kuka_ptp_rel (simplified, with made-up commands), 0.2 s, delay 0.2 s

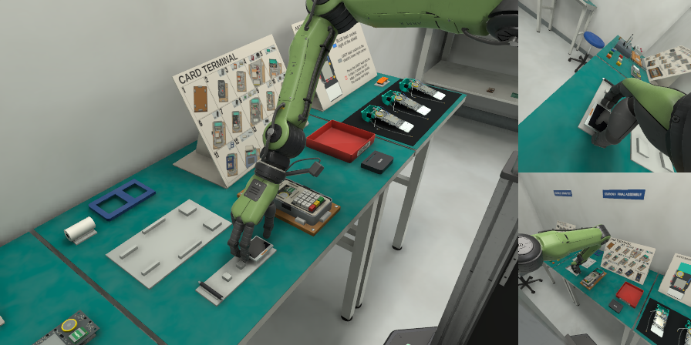R joints -51 82 100 -10 81, 342 -468 847, 4 0 -100, 100 1 4, 63, tips 15 8 124, 24 86 126, 6 85 126, -10 42 57. Torso joints 769. Base. Camera 804 -78 1443, -63 -52 -57, -64 77 0

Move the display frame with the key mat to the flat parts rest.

PTP_REL {A1 0.05, A2 -0.34, A3 -0.19, A4 0.16, A5 -0.41}
GRIP(62.6)
SET_middle({middle_x 0.0, middle_y -0.2, middle_z -1.0})
SET_ring({ring_x 0.0, ring_y -0.7, ring_z 3.3})
SET_torso({t1 7.8})
